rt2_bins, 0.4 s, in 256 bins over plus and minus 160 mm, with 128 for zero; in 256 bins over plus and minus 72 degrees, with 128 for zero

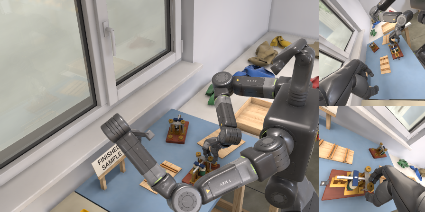R 299 15 100, 1 0 -100, 82 -58 0, 32, tips 15 22 124, 23 70 125, 6 69 124, -10 41 61, -22 39 55. L 449 380 343, 0 -1 -100, -26 97 -1, 17, tips 15 -24 124, 15 -69 126, 7 -43 74, -10 -40 66, -21 -40 59. Base. Camera -118 1156 1167, 43 -72 -54, -87 -49 -4

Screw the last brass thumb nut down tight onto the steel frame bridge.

0 129 128 127 128 128 176 171 128 128 128 128 128 129 128 128 129 128 129 130 128 128 130 128 128 128 128 128 128 210 128 128 128 128 128 128 128 128 128 128 128 128 128 128 128 128 128 128
